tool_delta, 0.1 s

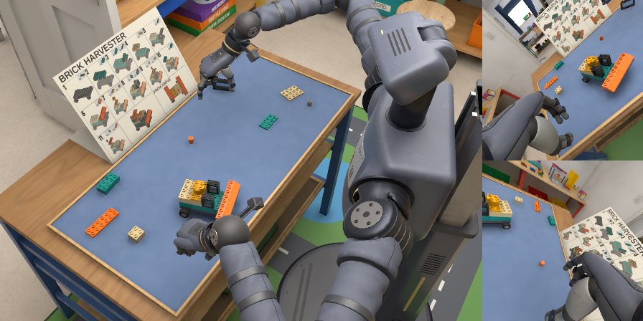R -77 965 1092, 1 100 -1, -95 1 -32, 56, tips 15 -2 124, 15 95 125, 6 44 74, -10 40 66, -21 39 60. L -92 978 566, 1 100 0, 77 0 -64, 23, tips 15 -28 125, 23 -66 125, 6 -66 125, -10 -41 66, -21 -40 59. Base. Camera 1859, 0 76 65, 100 0 0

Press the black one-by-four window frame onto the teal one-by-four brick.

R441478498500499520499t500500500i500500500m500500499r500500500l500500500 L500500500500500500501t500500500i500500500m500500500r500500500l500500499 B500500500
